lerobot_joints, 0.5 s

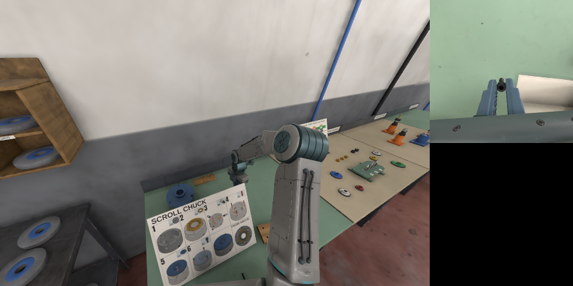R joints 24 36 29 105 -24 45 -104, 559 -20 128, 0 0 -100, -85 -53 0, 12. Torso joints 600. Base. Camera 13 144 773, 85 -6 -53, -7 -100 0
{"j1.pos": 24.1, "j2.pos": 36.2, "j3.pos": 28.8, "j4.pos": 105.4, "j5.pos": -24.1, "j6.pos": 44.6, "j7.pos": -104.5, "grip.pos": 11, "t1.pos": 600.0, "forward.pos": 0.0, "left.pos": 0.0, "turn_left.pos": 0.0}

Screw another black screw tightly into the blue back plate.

{"j1.pos": 15.5, "j2.pos": 38.4, "j3.pos": 39.8, "j4.pos": 104.6, "j5.pos": -31.9, "j6.pos": 48.7, "j7.pos": -123.9, "grip.pos": 0, "t1.pos": 600.0, "forward.pos": 0.0, "left.pos": 0.0, "turn_left.pos": 0.0}
